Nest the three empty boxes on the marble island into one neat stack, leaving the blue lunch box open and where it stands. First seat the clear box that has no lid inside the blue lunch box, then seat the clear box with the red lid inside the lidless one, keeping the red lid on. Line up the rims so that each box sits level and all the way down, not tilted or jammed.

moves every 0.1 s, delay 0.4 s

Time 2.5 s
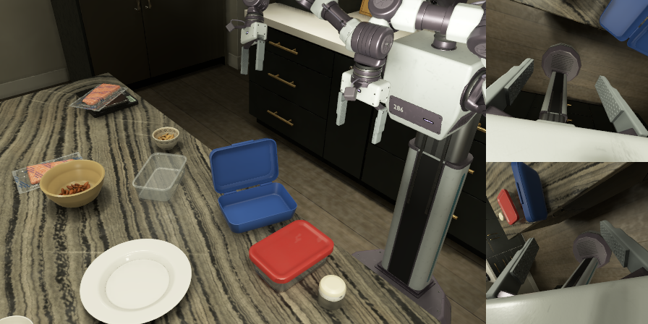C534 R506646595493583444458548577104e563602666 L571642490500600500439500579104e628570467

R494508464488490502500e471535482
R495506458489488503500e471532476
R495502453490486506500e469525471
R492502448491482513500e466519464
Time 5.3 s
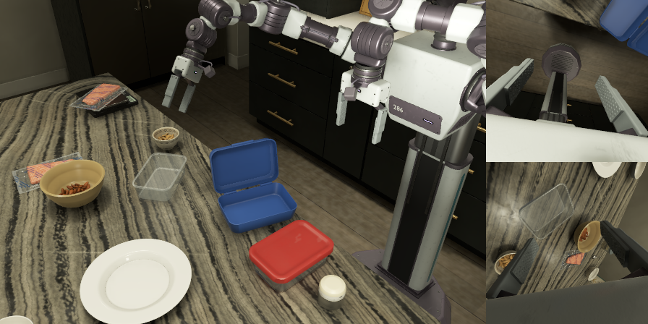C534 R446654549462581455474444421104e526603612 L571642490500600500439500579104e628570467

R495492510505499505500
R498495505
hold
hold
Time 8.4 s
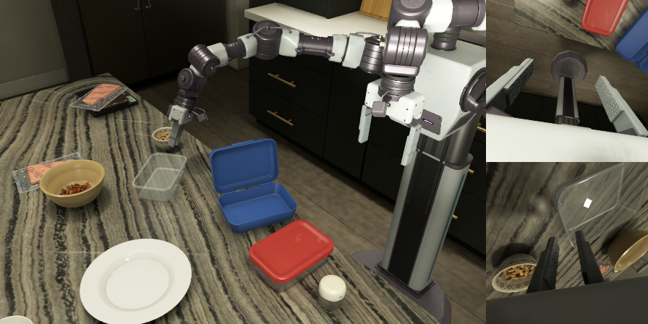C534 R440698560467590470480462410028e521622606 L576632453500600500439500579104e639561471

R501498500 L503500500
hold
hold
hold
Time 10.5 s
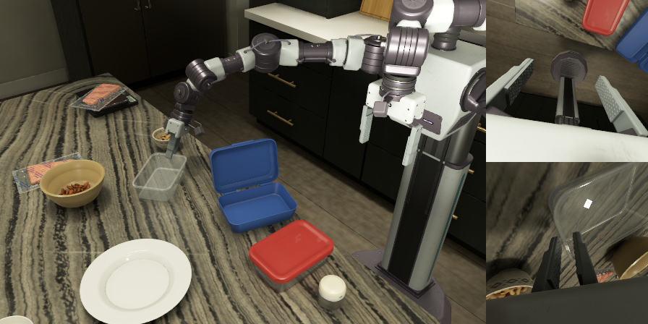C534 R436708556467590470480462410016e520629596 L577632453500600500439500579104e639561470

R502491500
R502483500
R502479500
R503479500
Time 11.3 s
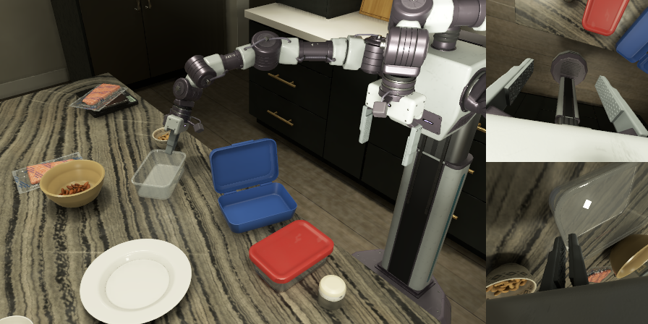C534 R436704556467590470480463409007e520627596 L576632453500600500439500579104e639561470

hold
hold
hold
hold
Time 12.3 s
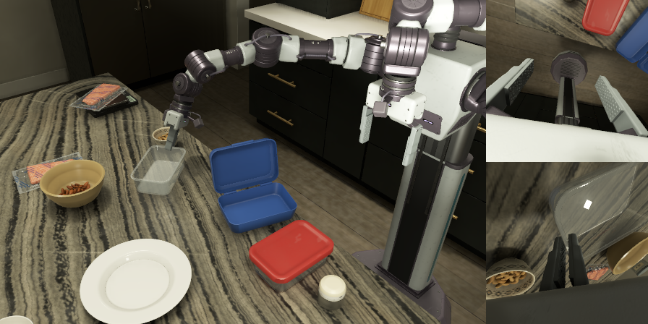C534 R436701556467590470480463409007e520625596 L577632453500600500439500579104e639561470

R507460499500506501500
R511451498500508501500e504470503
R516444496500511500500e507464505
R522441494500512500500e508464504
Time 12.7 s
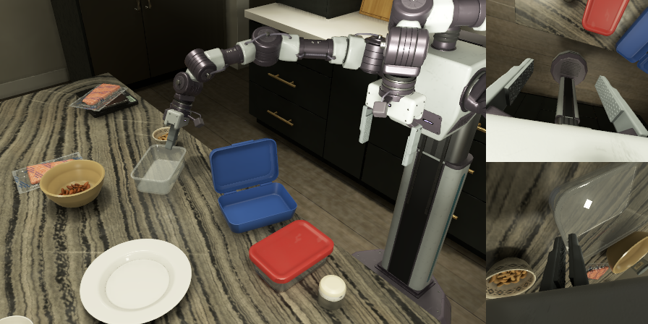C534 R437699556467590470479462410007e520624597 L576632453500600500439500579104e639561470

R531444489500512500500
R539450484499511500500
R546460481499511499500
R551469479500511499500e510473500
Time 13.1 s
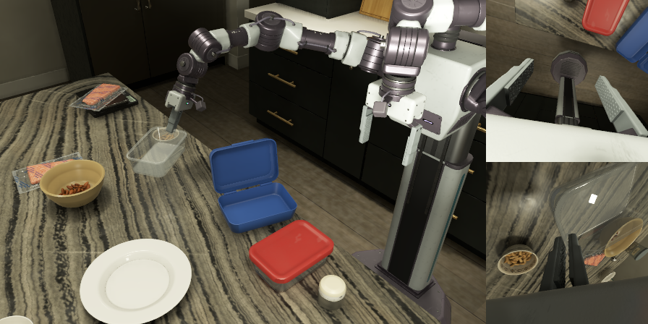C534 R440681555463589475469462413007e522613601 L577632453500600500439500579104e639561470

R556477476500511499500e510472493
R559483474500510500500e513468489
R560488473500510500500e514470484
R560489473500511499500e516467477
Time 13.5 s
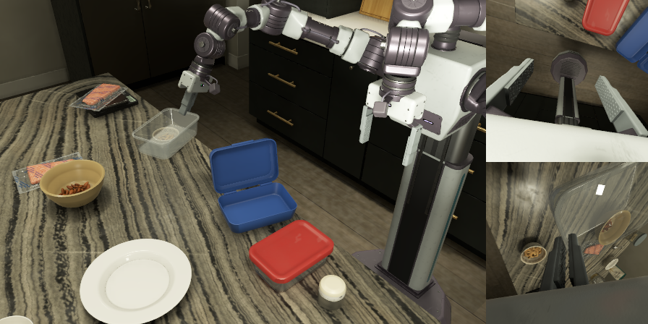C534 R454663549460589480456462419007e525602606 L577632453500600500439500579104e639561470

R560490473500511499500e518467470
R560490473500511499500e520468466
R560491473500510499500e524469462
R559491472500511499500e526471459
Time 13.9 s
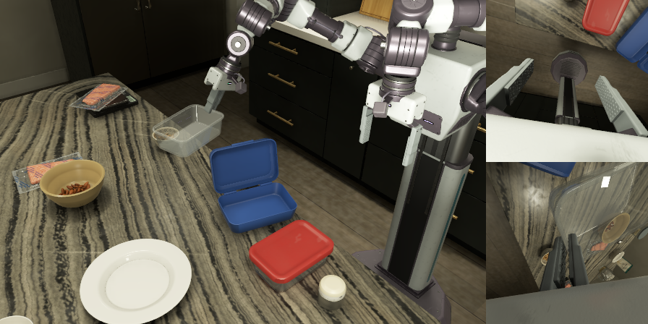C534 R475657539456589486445462426007e530590604 L577632453500600500439500579104e639561470

R560493471500511499500e530472456
R559498472500511500500e530478454
R556510473500511500500e525489453
R551523475499511499500e517501451
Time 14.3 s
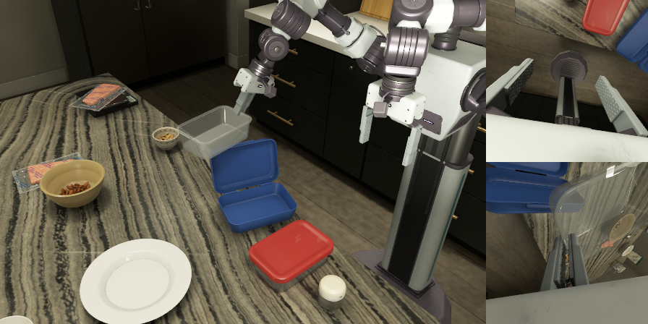C534 R496653529456589493435462434007e538578593 L577632453500600500439500579104e639561470

R541539479499511499500
R530551483499511499500
R518558488500512500500
R511560491500512500500
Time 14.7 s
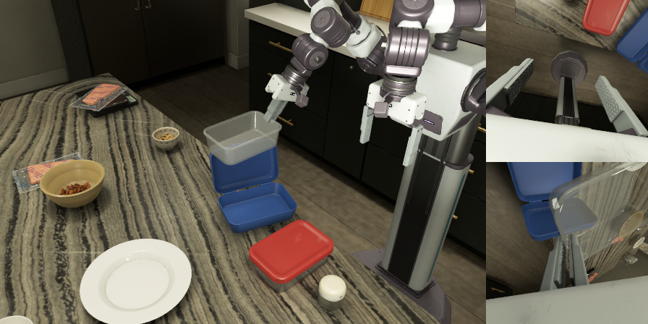C534 R517654518455589500426462445007e549569577 L577632453500600500439500579104e639561470

R507556494500511500500e495538462
R505549495499509500500e496535470
R504538497499506500500
R502526499499503501500
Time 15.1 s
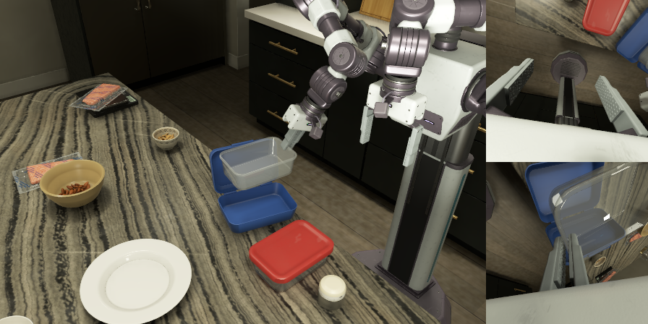C534 R527674511456589507418462457007e549576558 L577632453500600500439500579104e639561470

R501513501
hold
hold
R501499501
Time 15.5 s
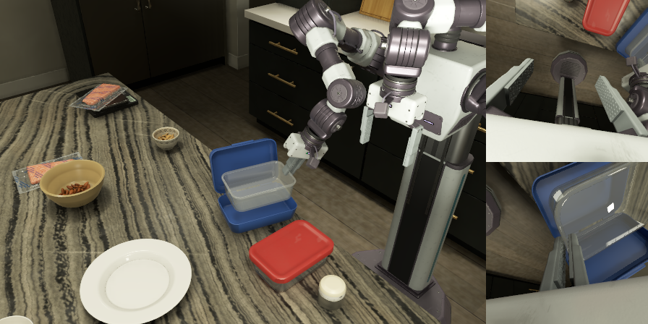C534 R529692509457590511413463467007e547589547 L577632452500600500439500579104e639561470

R501499501500501500500
hold
hold
hold
hold
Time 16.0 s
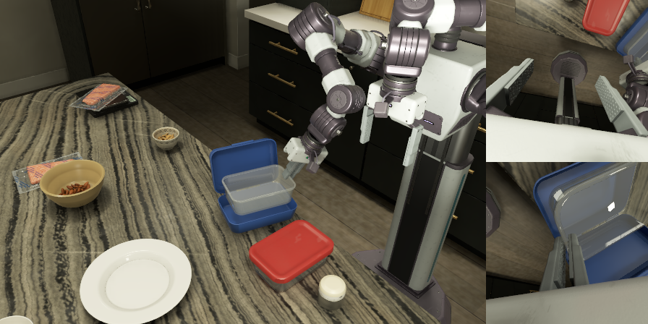C534 R529694509457589511413462467007e547592545 L577632453500600500439500579104e639561470

R500499501
R499499502
R498500502
hold
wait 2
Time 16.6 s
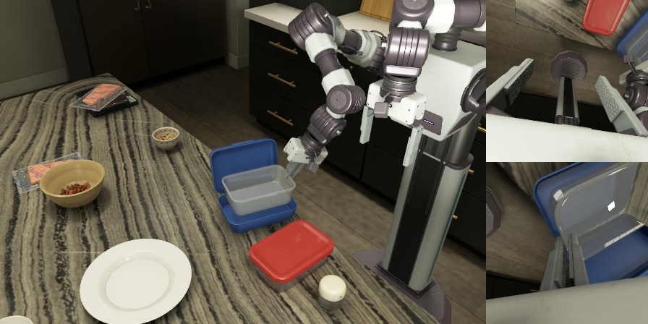C534 R529694509457590512413462468007e547592545 L577632453500600500439500579104e639561471

R501505501
R501512502499500501500
R500520502
R500523501
R500522501
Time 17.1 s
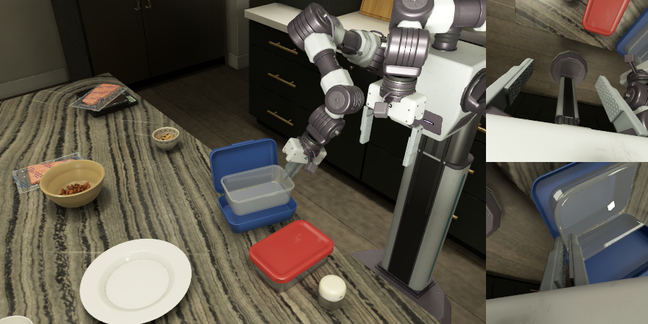C534 R528694509457590512413463468007e546592545 L577632453500600500439500579104e639561471

R501517501
R501512501
R502509501
R501505501
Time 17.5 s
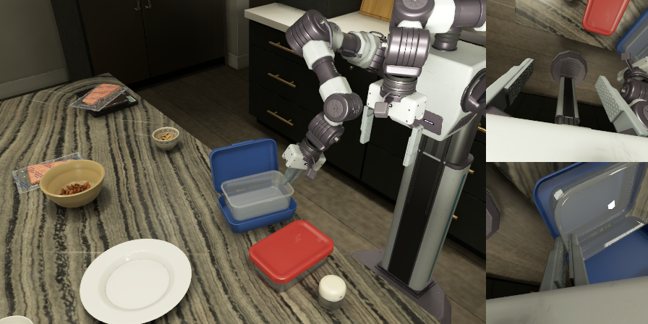C534 R528701509457589511413462468007e545597543 L577632453500600500439500579104e639561471

hold
hold
hold
R500500501500500500510
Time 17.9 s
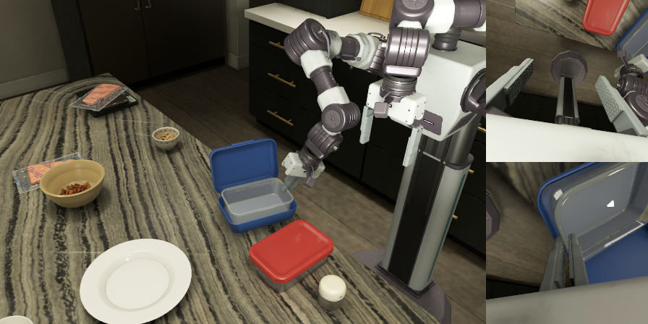C534 R528707509457589511413462468007e544602542 L577632453500600500439500579104e639561471

hold
hold
hold
R502497501500500500504 L506497502
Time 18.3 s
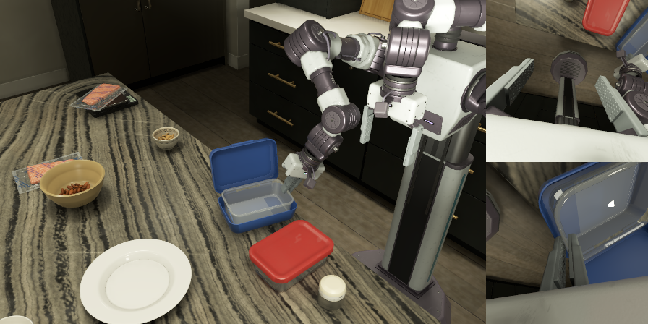C534 R528707509456589511413462468007e544602542 L577632453500600500439500579104e639561470

R504494501e504495498 L513494504
R506487499 L524489505
R507479497 L534485507
R510472490500498498503 L540482507
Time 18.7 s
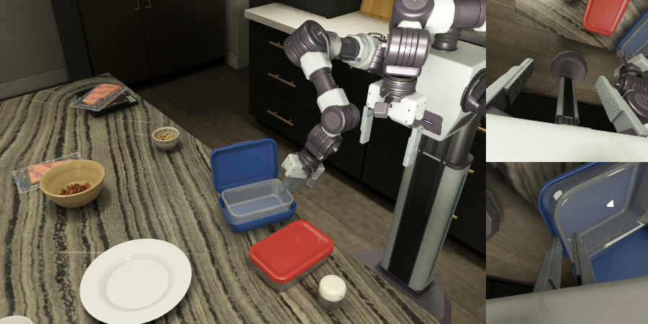C534 R528708509457589511413462468019e544602542 L577632453500600500439500579104e639561471

R514466480499495494500 L540482507
R517466468498492491500 L534484507
R519471458498491488500 L526488506e521493505
R519478452498490487503 L516492504
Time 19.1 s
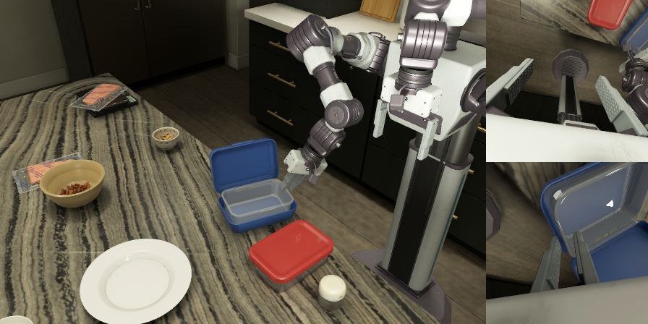C534 R530702508457589511413462468023e546599541 L586628454500600500439500579104e647558469

R520483449499490486500e517501482 L508496502
R520487448499489486500e521506477
R520489447499489486500e526511471
R519497451499490486500
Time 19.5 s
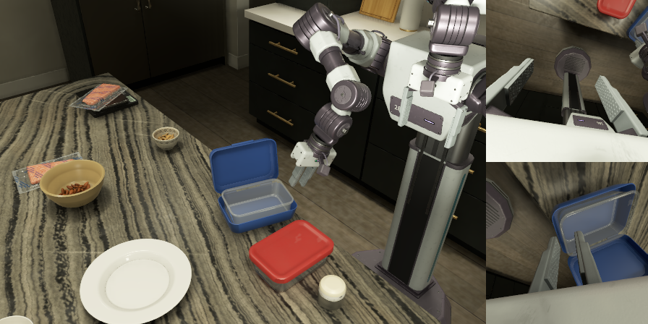C534 R536690495467594505413472460026e549592542 L598623456499600500439500579104e659555469

R518509456499491487500
R515519468500492489500
R509523482500493491500
R504518494500495495500
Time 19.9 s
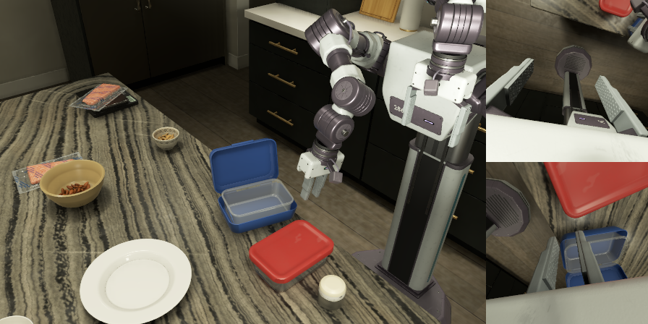C534 R543686475485599501415487448027e557593534 L599622455500600500439500579104e661554470

hold
hold
R501500503
hold
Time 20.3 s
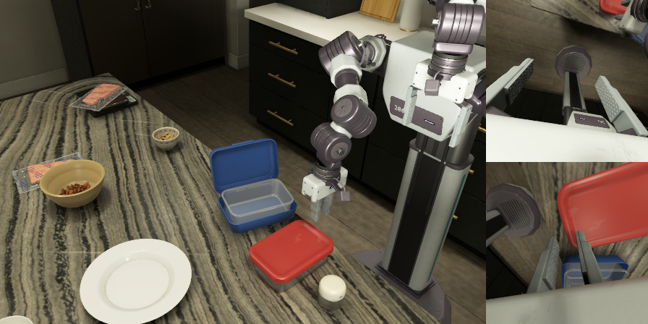C534 R547693463499600501420500440027e564604523 L600622455500600500439500579104e661554470

R500500502
hold
R499499502 L499500503
R499499503 L498499504
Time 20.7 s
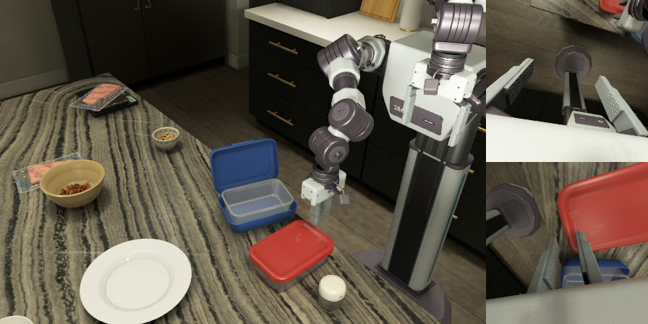C534 R548694463500600500421500439027e564606523 L599622456500600500439500579104e661554470

R499499503
hold
hold
hold
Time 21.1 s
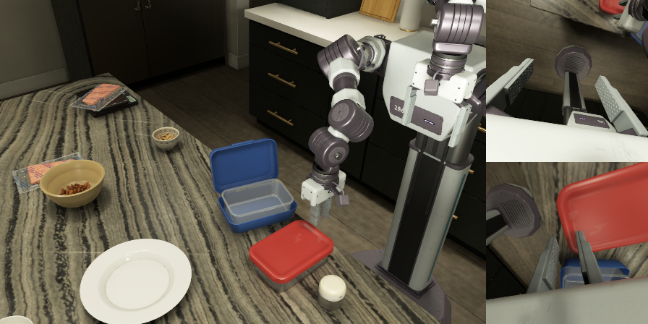C534 R547694463500600500421500439027e564606523 L599622455500600500439500579104e661554470

R501508502
R501516502
R501520502
R500518502
R500516502
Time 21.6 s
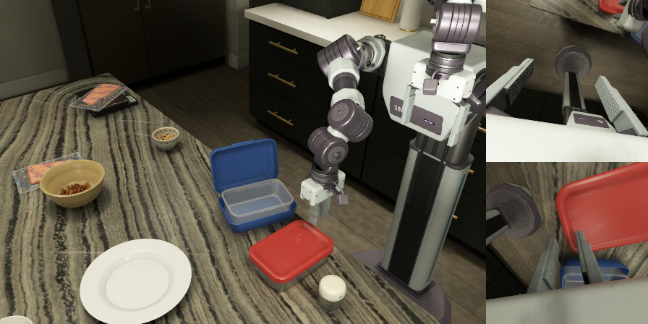C534 R547694463499600500421500439027e564606523 L599622456500600500439500579104e661554471

R501514502499500500491
R501510502
R501506502500500500489
R500503503
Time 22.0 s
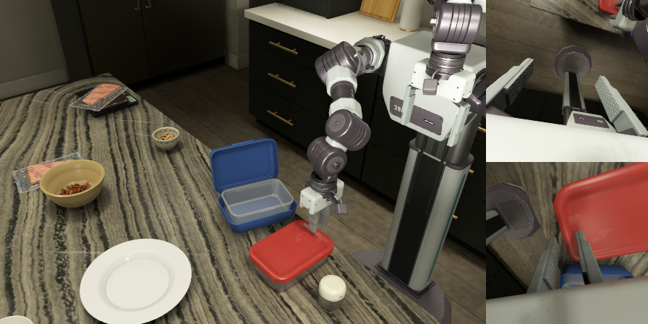C534 R547702463499600500421500439027e563610522 L599622456500600500439500579104e661554471

R501502503
hold
R501502502500500499492
R500501502500500499492
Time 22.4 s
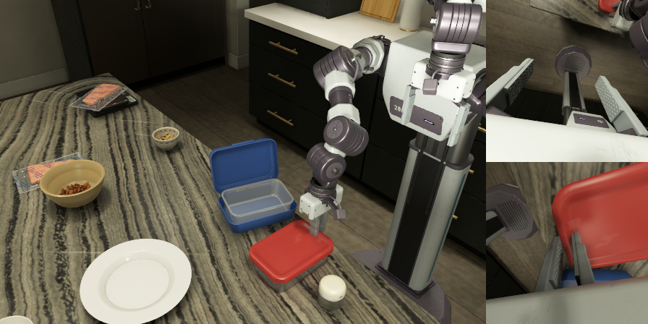C534 R547705463500600500421500439016e562613522 L599622456500600500439500579104e661554471

R500502502500500500492
R500501502500500500494
R500501502500500500494
R500501502500500500494
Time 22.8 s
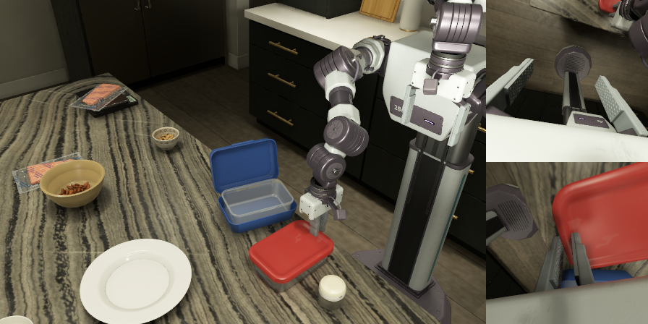C534 R547705463500600500421500439012e562613522 L599622456500600500439500579104e661554471

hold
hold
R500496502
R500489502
